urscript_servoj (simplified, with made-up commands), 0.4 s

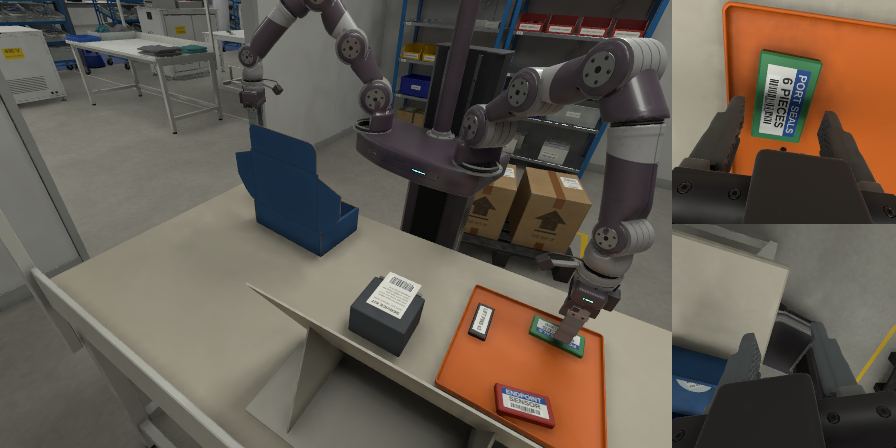R joints 50 32 -6 110 0 44 0, 316 -494 201, 0 0 -100, -77 -64 0, 48. L joints 61 46 6 105 1 22 39, 256 537 52, 1 0 -100, 98 17 1, 69. Torso joints 730. Base. Camera 935 525 592, -59 -58 -56, -72 69 4
right: servoj([0.8723, 0.5564, -0.1008, 1.9175, -0.0036, 0.7690, 0.0032])
right: rq_move(124)
left: servoj([1.0614, 0.8077, 0.1099, 1.8282, 0.0115, 0.3904, 0.6737])
left: rq_move(67)
set_torso([0.730])
set_base([0.000, 0.000, 0.0000])

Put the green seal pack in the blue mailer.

left: servoj([1.0605, 0.8880, 0.1395, 1.7845, -0.0094, 0.3252, 0.6939])
left: rq_move(48)
set_base([0.000, 0.000, -0.0002])
